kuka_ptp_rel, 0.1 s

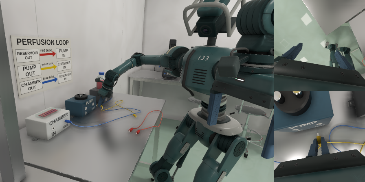R joints 81 69 -98 106 -121 72 -95, 475 -393 56, 28 -24 -93, -64 -77 1, 12. L joints -7 116 13 100 116 -91 15, 380 447 294, 0 0 -100, 0 -100 0, 110. Torso joints 378. Base. Camera 684 646 454, -39 -88 -27, -92 39 5

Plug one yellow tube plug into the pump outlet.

R: PTP_REL {A1 -0.01, A2 0.04, A3 0.01, A4 -0.01, A5 0.02, A6 -0.02, A7 -0.05}
R: GRIP(0.3)
